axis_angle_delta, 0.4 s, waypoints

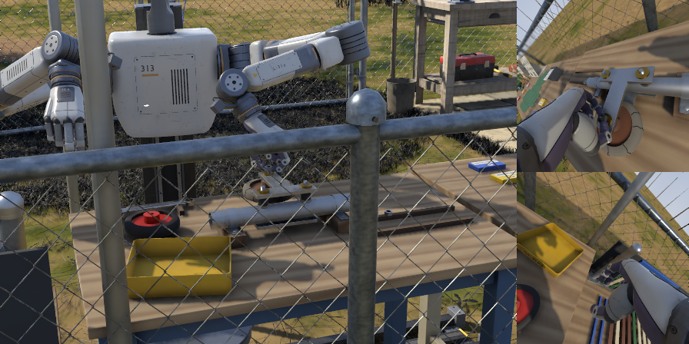R 604 -209 222, 0 0 -100, 100 -1 0, 48, tips 15 15 124, 24 78 125, 6 79 125, -10 40 66, -21 39 60. L 465 213 103, 1 -1 -100, -60 -80 0, 5, tips 17 -33 106, 18 -60 107, 7 -45 62, -10 -42 56, -22 -41 51. Base. Camera 2090 -86 651, -94 16 -31, 17 98 -2

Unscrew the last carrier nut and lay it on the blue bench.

right position: 0.0 0.0 0.0; gripper: 4.9; thumb: 0.0 0.0 0.0; index: 0.0 0.0 0.0; middle: 0.0 0.0 0.0; ring: 0.0 0.0 0.0; little: 0.1 0.0 0.0
left position: -0.1 -0.1 0.0; rotation: 0.01 0.01 1.00 37.6; gripper: 0.0; thumb: 0.1 -0.5 -0.2; index: 0.1 0.7 -0.3; middle: 0.0 0.0 0.1; ring: -0.1 0.1 0.1; little: 0.1 0.0 0.1
base: 0.0 0.0 0.0
